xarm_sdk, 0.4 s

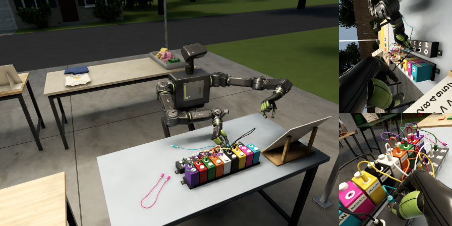R 579 4 76, 69 32 -65, 42 -91 0, 1, tips 15 35 124, 16 57 126, 7 44 65, -10 42 57, -22 42 52. L 608 259 240, 65 -29 -70, 41 91 0, 13, tips 15 -27 124, 16 -66 126, 7 -44 74, -10 -40 66, -21 -39 59. Base. Camera 1524 -659 935, -83 27 -49, 33 94 -4
right.set_servo_cartesian([579.4, 3.9, 75.9, -179.7, -49.7, 24.5])
right.set_gripper_position(7)
right.move_thumb(15.3, 34.8, 124.4)
right.move_index(15.8, 57.0, 125.9)
right.move_middle(6.8, 44.2, 64.6)
right.move_ring(-10.0, 42.3, 57.1)
right.move_little(-21.5, 41.7, 51.7)
left.set_servo_cartesian([608.4, 259.4, 240.0, -179.9, 45.7, 156.2])
left.set_gripper_position(115)
left.move_thumb(15.0, -27.1, 124.2)
left.move_index(15.5, -66.5, 125.5)
left.move_middle(6.7, -43.7, 73.9)
left.move_ring(-9.6, -40.1, 66.0)
left.move_little(-21.1, -38.8, 59.5)
base.move(0.0, 0.0, 0.0)

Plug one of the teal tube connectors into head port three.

right.set_servo_cartesian([579.1, 4.1, 68.4, -179.7, -49.7, 24.5])
right.set_gripper_position(4)
right.move_thumb(16.2, 42.5, 122.3)
right.move_index(17.0, 49.5, 123.6)
right.move_middle(6.8, 44.3, 64.7)
right.move_ring(-10.1, 42.2, 57.0)
right.move_little(-21.8, 41.7, 51.3)
left.set_servo_cartesian([608.4, 259.5, 240.0, -180.0, 45.6, 156.1])
left.set_gripper_position(116)
left.move_thumb(15.0, -27.7, 124.2)
left.move_index(15.4, -66.7, 125.5)
left.move_middle(6.6, -43.9, 73.6)
left.move_ring(-9.6, -40.2, 66.0)
left.move_little(-20.9, -38.7, 59.5)
base.move(0.1, -0.1, 0.0)
